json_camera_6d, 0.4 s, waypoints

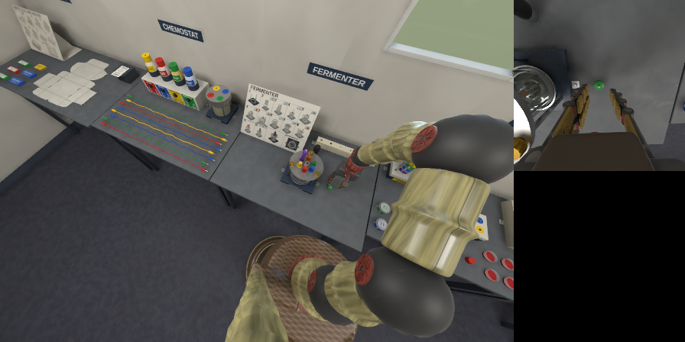R 409 67 919, 0 44 90, 90 39 -19, 43. Base. Camera 1722, 0 -44 -90
{"arm": {"position": [0.409, 0.067, 0.919], "rotation": [0.430, -0.808, 0.402, 0.903, 0.386, -0.189], "gripper": 0.043}, "base": [0.000, 0.000, 0.000]}

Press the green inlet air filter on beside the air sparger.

{"arm": {"position": [0.408, 0.076, 0.939], "rotation": [0.430, -0.804, 0.410, 0.903, 0.384, -0.194], "gripper": 0.043}, "base": [0.000, 0.000, 0.001]}
